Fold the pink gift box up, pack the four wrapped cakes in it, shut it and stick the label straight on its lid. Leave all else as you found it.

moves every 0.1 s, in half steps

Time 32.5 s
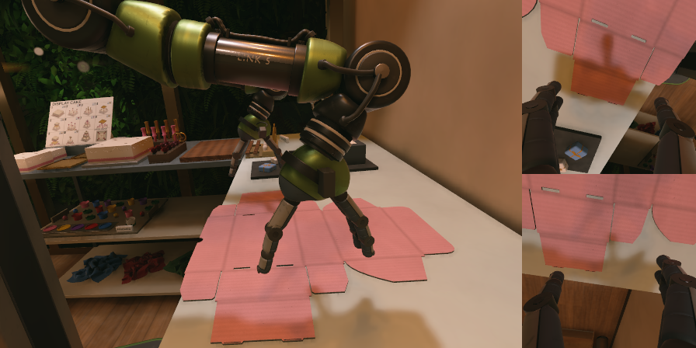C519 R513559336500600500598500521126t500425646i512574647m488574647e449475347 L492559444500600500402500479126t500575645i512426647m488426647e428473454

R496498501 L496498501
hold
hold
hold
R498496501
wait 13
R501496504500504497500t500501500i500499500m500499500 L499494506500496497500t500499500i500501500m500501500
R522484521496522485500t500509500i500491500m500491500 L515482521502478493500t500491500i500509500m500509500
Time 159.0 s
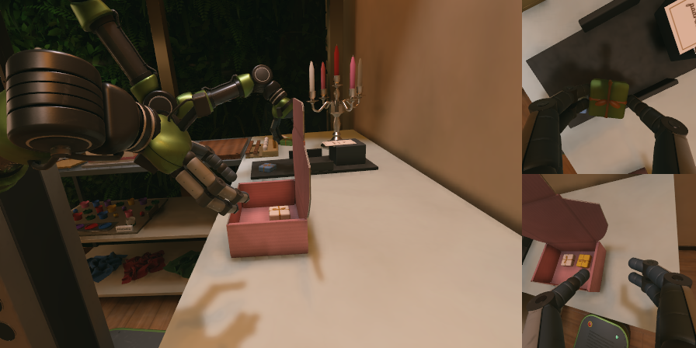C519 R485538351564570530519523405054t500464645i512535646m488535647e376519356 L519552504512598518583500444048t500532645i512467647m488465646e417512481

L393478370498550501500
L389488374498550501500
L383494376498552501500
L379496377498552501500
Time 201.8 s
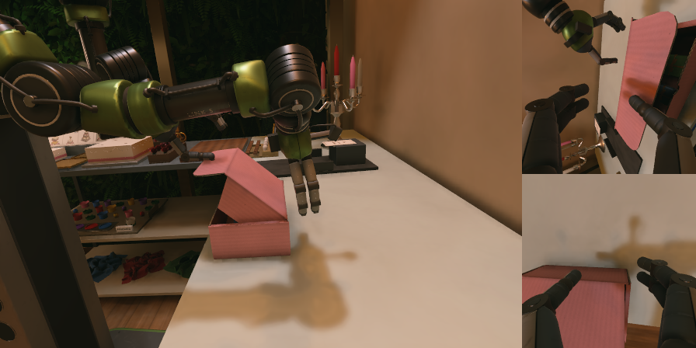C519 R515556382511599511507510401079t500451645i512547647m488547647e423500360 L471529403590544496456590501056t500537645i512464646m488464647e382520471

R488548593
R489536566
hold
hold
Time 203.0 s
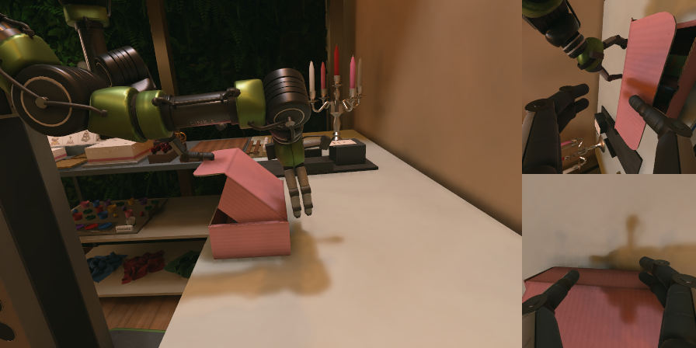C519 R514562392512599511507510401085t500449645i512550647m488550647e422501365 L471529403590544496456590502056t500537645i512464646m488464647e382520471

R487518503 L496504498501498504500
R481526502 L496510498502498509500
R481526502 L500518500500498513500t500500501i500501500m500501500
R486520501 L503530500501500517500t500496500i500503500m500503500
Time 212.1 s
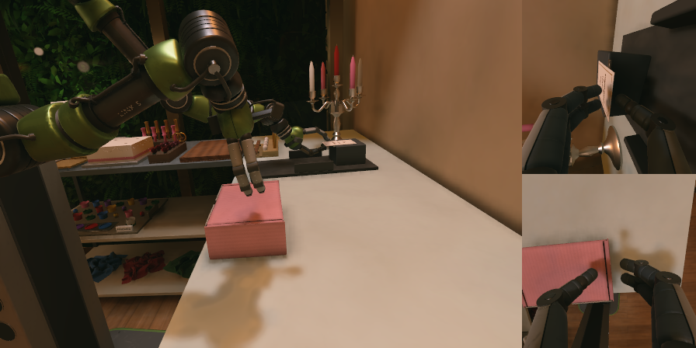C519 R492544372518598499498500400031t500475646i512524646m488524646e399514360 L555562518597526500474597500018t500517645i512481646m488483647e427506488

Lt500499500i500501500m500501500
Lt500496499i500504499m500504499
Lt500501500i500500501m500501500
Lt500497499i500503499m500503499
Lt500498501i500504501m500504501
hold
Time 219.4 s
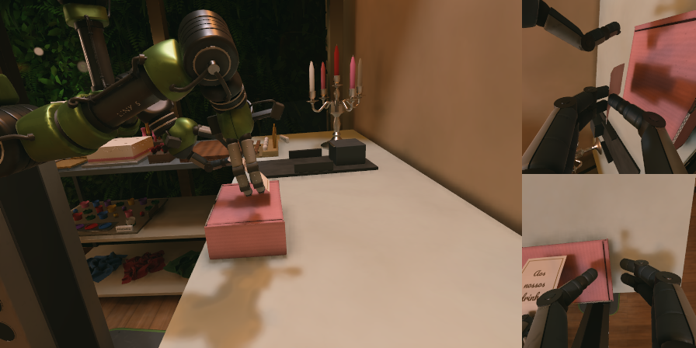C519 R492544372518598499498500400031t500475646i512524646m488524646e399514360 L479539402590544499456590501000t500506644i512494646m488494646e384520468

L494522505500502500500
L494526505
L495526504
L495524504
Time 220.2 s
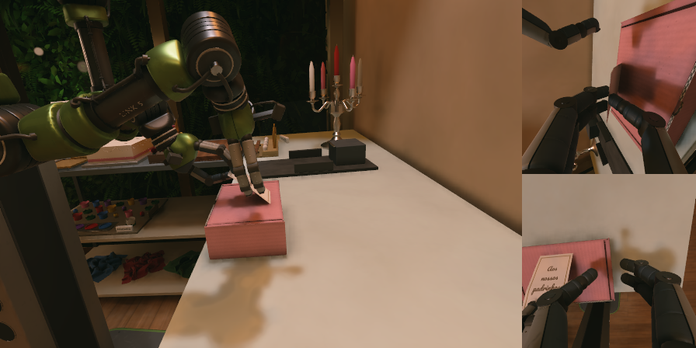C519 R492545373515599500498500400031t500475646i512524646m488524646e400514360 L478548403589545498455589501000t500507645i512494646m488494646e382520470

R513522572500500518500 L483534501499500514500
R515530588501500520500 L481536502500500518500
R514532592501498517500 L484536503502500522500
R507536590 L487532500501500523500
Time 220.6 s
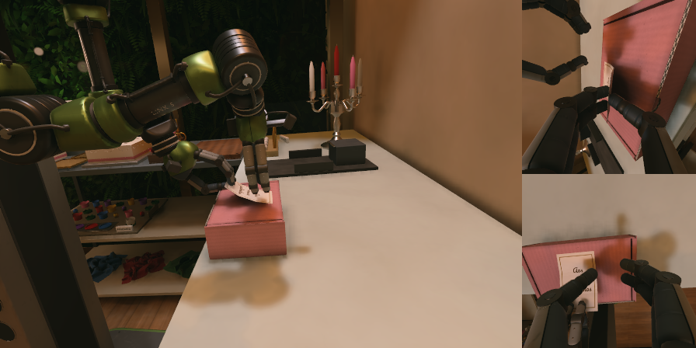C519 R495550388505600500499500400031t500475646i512524646m488524646e407511364 L475555403584554498446584501000t500507645i512494646m488494646e382520470

R502538584 L489530499502500524500
R500540575 L489526499500500526500
R499538558 L490522500501500523500
R498536538 L493518501501500520500
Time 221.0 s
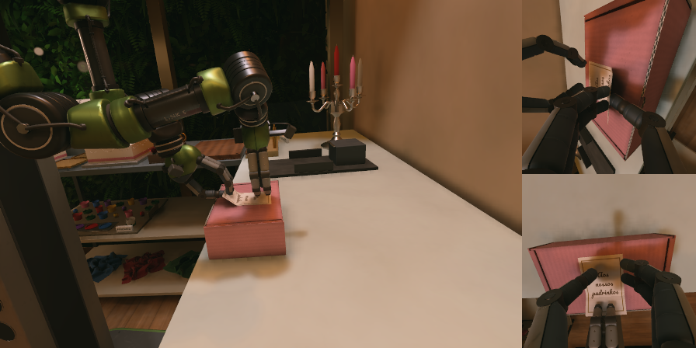C519 R495556399504600500499500400031t500475646i512524646m488524646e408510368 L474559403576565498435576501000t500507645i512494646m488494646e385520467

R497534521 L496510501500500513500
R496530511
R497526505
R500520503
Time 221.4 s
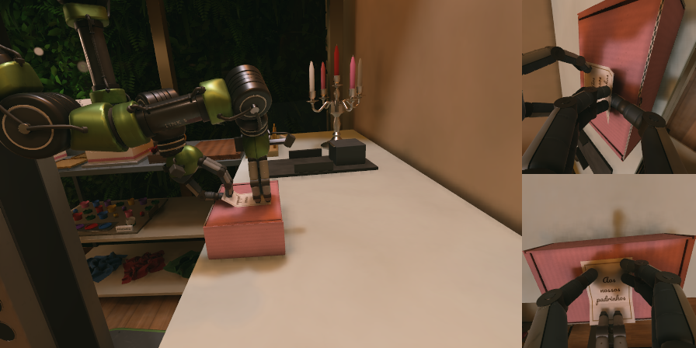C519 R495561402504600500499500400031t500476645i512524646m488524646e408510369 L474560403573568498432573502000t500508645i512494646m488494646e386520466

R498514501
hold
Rt500498500
hold
Rm500499501
Rt500498501
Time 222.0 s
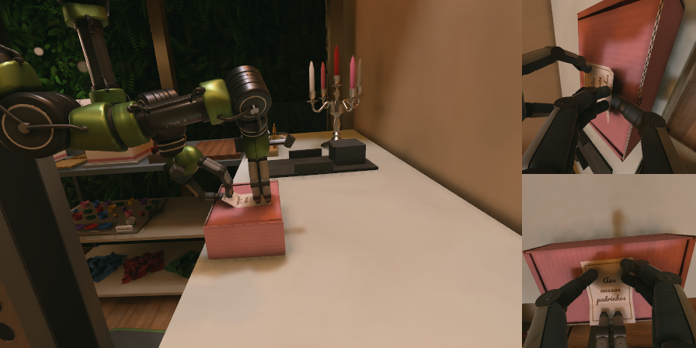C519 R495561402504600500499500400031t500475645i512524646m488524646e408510369 L474560403573568498432573501000t500508645i512494646m488494646e386520466

Ri500501501 L500498500t500496498i500503499m500504498
Rt500497501 L503496500500500503500t500499500i500501500m500501500
L506494501499500506500t500502500i500498500m500498500
Rt500497501 L508490501499500508500t500503500i500497500m500497500
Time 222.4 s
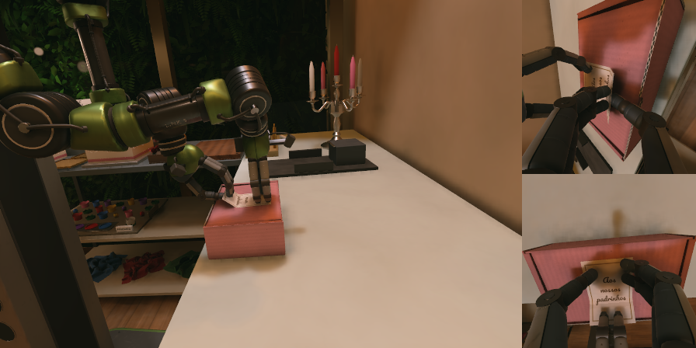C519 R495561402504600500499500400031t500476645i512524646m488524646e408510369 L474560403572569498431572501000t500509645i512493646m488493646e387520465

L510490500500500510500t500501500i500499500m500499500
Rm500500501 L508492501502500512500t500502500i500498500m500498500
Rt500496502 L506494501500500513500t500509500i500493500m500492500
Rm500500502 L504498502500500516500t500511500
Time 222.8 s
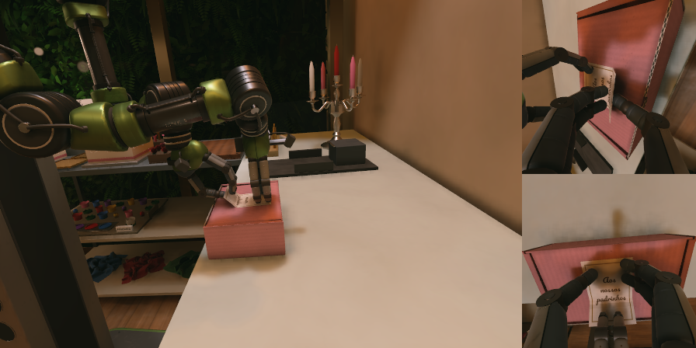C519 R495561402504600500499500400031t500476645i512524646m488524646e408510369 L475559403567574498426567502008t500514645i512489646m488489646e389519463

L501498502500500518500t500510500i500493501
L500500500501500520500t500506500m500496501
Rm500500501 L496500501501500517500
L493498501500500513500i500498500
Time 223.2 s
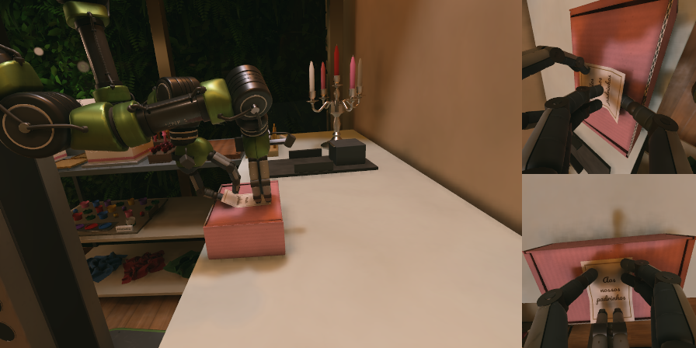C519 R495561402504600500499500400031t500475646i512524647m488524647e408510369 L475559403559581499419559502020t500521646i512484647m488484647e393519460

Rt500495501 L486498501m500498500
L476498502
L468496503t500502500i500498500
L461494503500500500500m500499500
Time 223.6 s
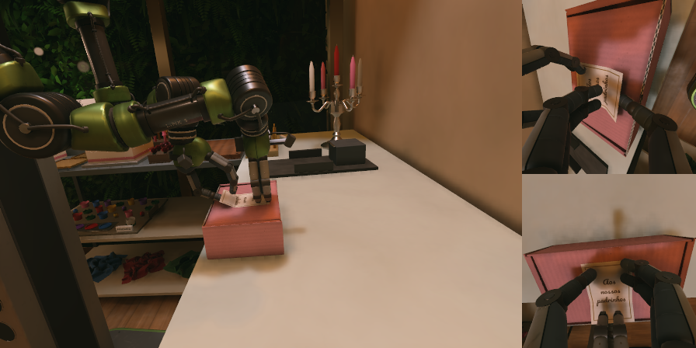C519 R495561402504600500499500400033t500474646i512524647m488523647e408510369 L473559403558582499418558501021t500520646i512482647m488482647e393519461

L460490502500500497500t500503500i500498500m500498500
Rt500497500m500502501 L459488500501500492500
Rm500503501 L472490500500500490500t500499500m500499500
Rt500498500 L484496500
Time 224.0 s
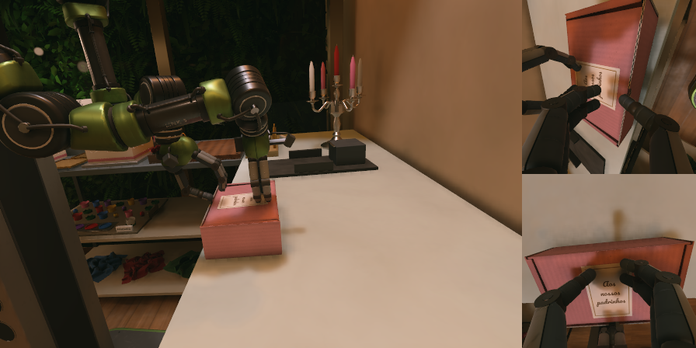C519 R495561402504600500499500400033t500473645i512524647m488522646e408510369 L467557403561579499421561501024t500522646i512481647m488480647e388520464

Rm500504501
hold
Rt500499501i500502501m500505502
Rt500500501
hold
Rm500505501
Rm500506501
Rt500500501
hold
L500500500
Rt500501500i500501500
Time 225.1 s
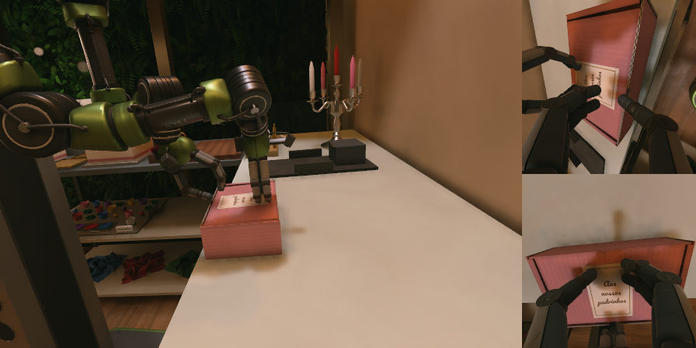C519 R495561402504600501499501400034t500474646i512525647m488525646e408510369 L467558403561579499421561501023t500521646i512481647m488481647e388520464

Rt500501500
hold
R497512497 L496498501500500497500t500502500i500497500m500497500
R490502498 L480488511501500492500
R482490500i500500501 L461476522500500484500t500504500i500496500m500496500
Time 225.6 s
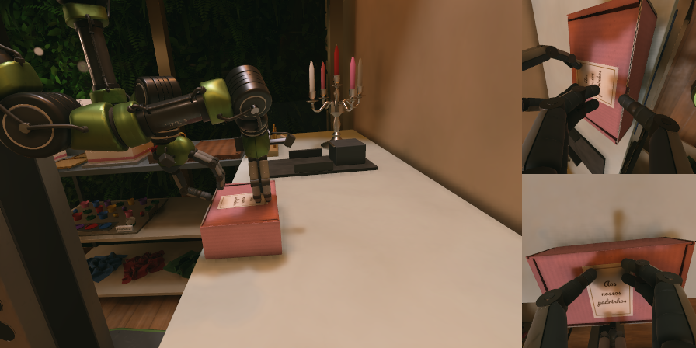C519 R495561402504600501499501400034t500474646i512525647m488526647e408510369 L465557404563577499423563501027t500523646i512478647m488478647e387520465

R467486501 L444462538499500477500i500497500m500497500
R458482503i500499500m500502501 L436456555498500473500t500504500i500496500m500496500
R449486503m500498500 L444454574499500470500t500503500
R447492502m500496499 L460458590500498472500t500503500i500496500m500496500
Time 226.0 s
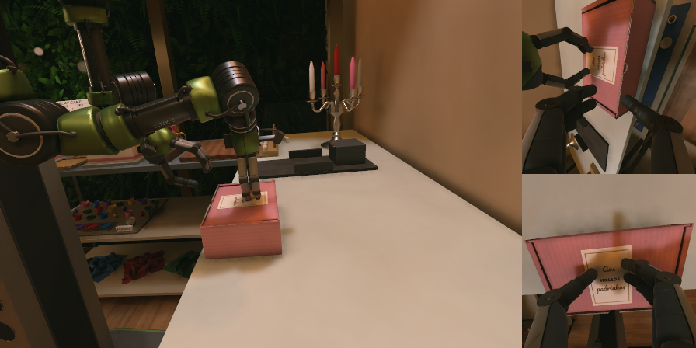C519 R488559402504600500499500400034t500475646i512525647m488527648e402513369 L456549413574567498433574501035t500527646i512474647m488474647e376520478

R457502501 L474460610500498472500t500504500i500496500m500496500
R472510500 L483462628500500472500
R484516500 L485462642500500472500t500504500i500496500m500496500
R490520500 L485464649500500472500t500503500
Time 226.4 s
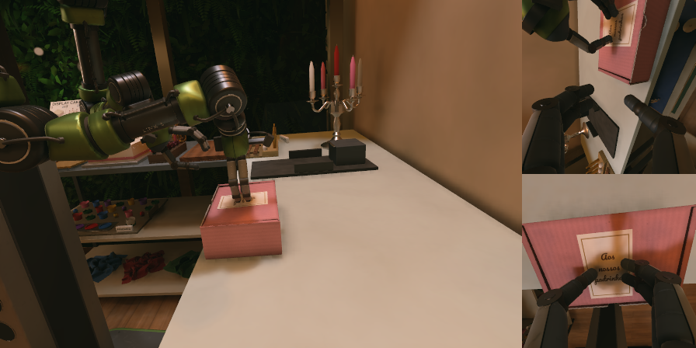C519 R484560402504600500499500400032t500475646i512525647m488525647e397514368 L454543435584554498446584501043t500531646i512470647m488470647e360515494

R493516501 L487466648500500474500t500504500i500496500m500496500
R494506499 L489470641499498477500
R493496498t500499500 L492474623500498482500t500504500i500496500m500496500
R490488498i500499500 L496480599502498483500
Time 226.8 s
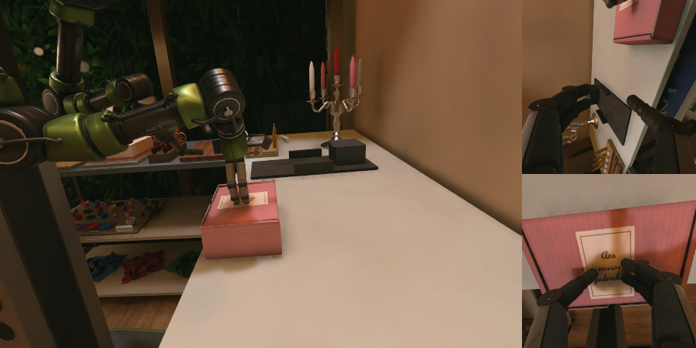C519 R483561403504600500499500400032t500475646i512525647m488525647e396515368 L452538458590544498456590500051t500535646i512467647m488467647e333503495

R486484499 L498486564
R479484499
R464488501
R453494500
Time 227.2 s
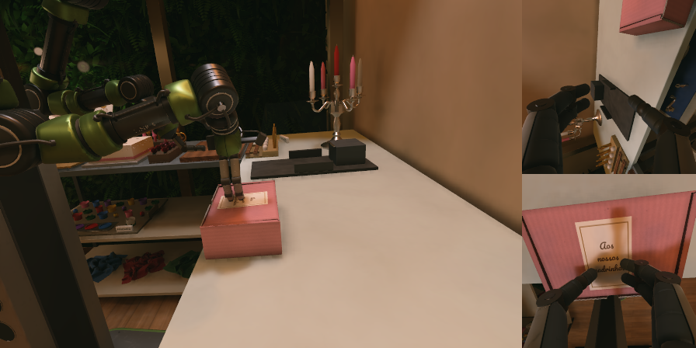C519 R479559403504600500499500400032t500475646i512524647m488525647e394516367 L452537464591541498459591501053t500536646i512465647m488465647e325500485

R456502500
R469510500
R482516500
R489522499
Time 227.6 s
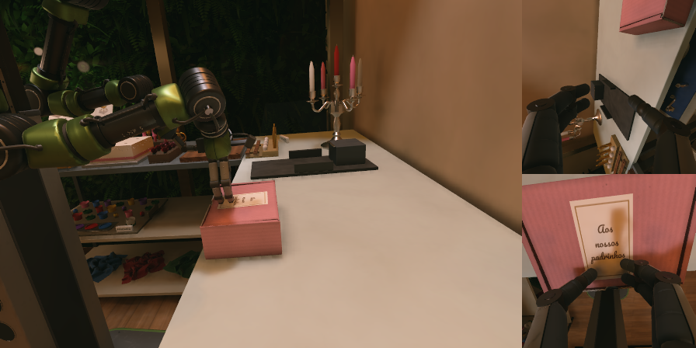C519 R474561403504600500499500400032t500475646i512524647m488525647e388517367 L452537464591541499459591501053t500536646i512465647m488465647e325500485

R494518499
R497508500
R500492500
R502480499
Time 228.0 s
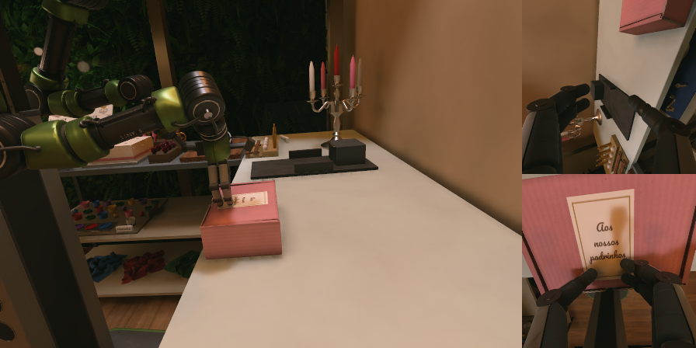C519 R474561403504600500499500400032t500475646i512524647m488524646e388517367 L452537464591541499459591501053t500536646i512465647m488465647e325500485

R502464499
R501454494t500499500i500501500m500501500
R498452478499500496500
R494452455500500490500t500497500i500504500m500503500
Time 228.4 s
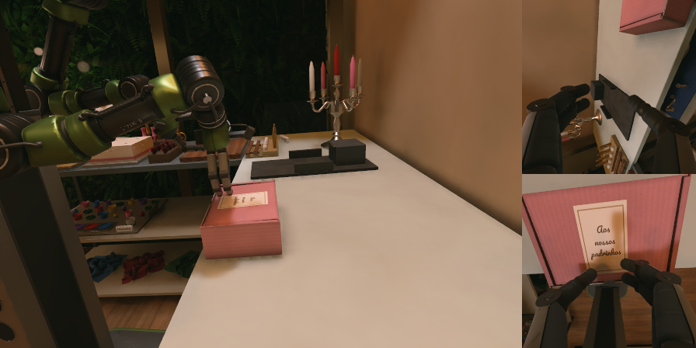C519 R474554401505600500499500400034t500474646i512525647m488525647e389517367 L452537464591541499459591501053t500536646i512465647m488465647e325500485

R490454425499500483500i500503500
R486454398499500477500t500497500i500504500m500503500
R483456375500500472500t500496500i500504500m500504500
R481458363499500467500
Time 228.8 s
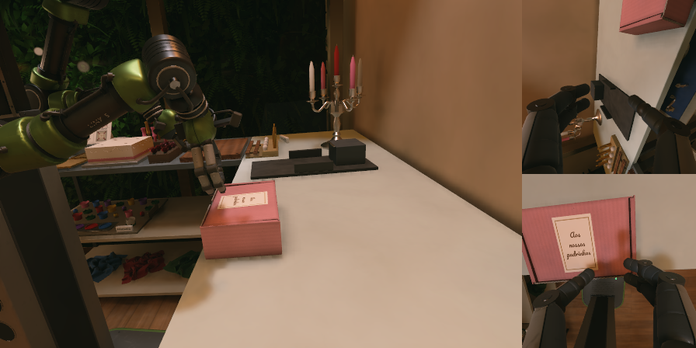C519 R473547384519598501499501400042t500470646i512529647m488529647e382519363 L452537464591541499459591501053t500536646i512465647m488465647e325500485

R480460359499500467500t500493500i500507500m500507500
R482464362497500468500t500497500i500503500m500503500
R484470376497500471500t500491500i500509500m500510500
R486478398498500476500
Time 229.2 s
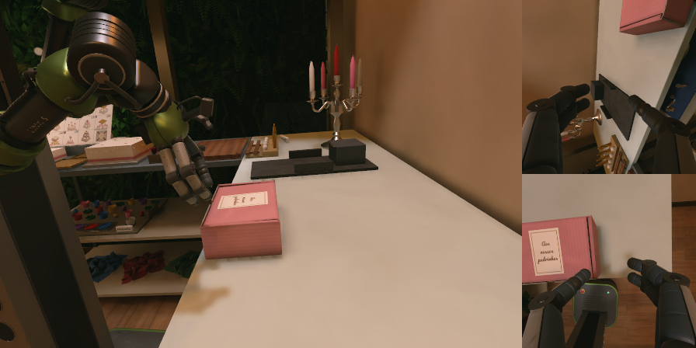C519 R470541361536593500499501400055t500463646i512536647m488536647e372520360 L452537464591541499459591501053t500536646i512465647m488465647e325500485

R490488434
R495494468499500493500
Rm500501500
Rt500499500i500501500
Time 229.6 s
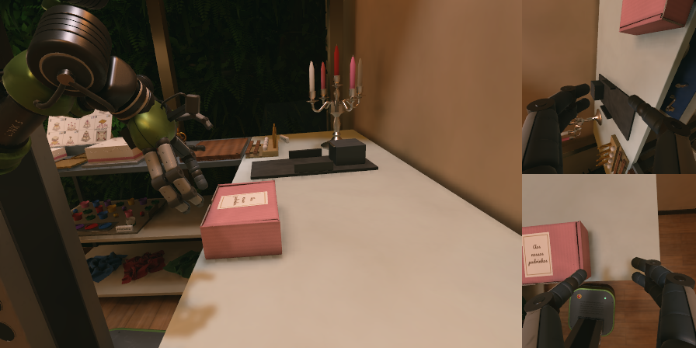C519 R470540355541591500499500400063t500459646i512539647m488540647e370520360 L452537464591541499459591501053t500536646i512465647m488465647e325500485

hold
hold
hold
hold
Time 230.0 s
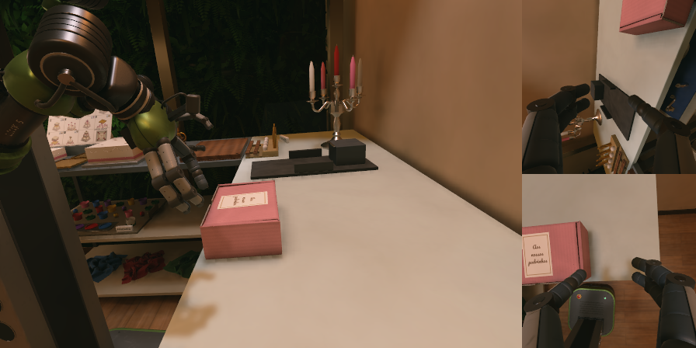C519 R470540355541591500499500400064t500459646i512540647m488540647e370520360 L452537464591541499459591501053t500536646i512465647m488465647e325500485

hold
hold
hold
hold
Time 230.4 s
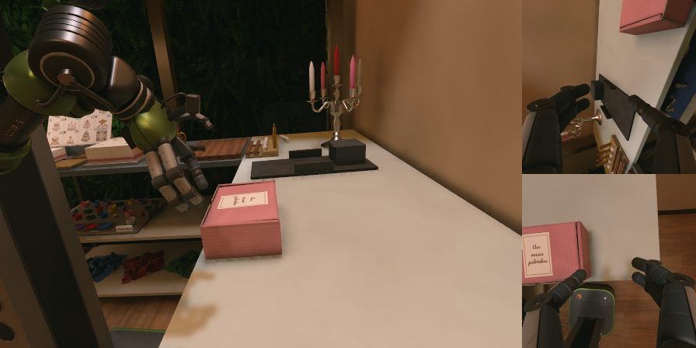C519 R470540355541591500499500400064t500459646i512540647m488540647e370520360 L452537464591541499459591501053t500536646i512465647m488465647e325500485

done
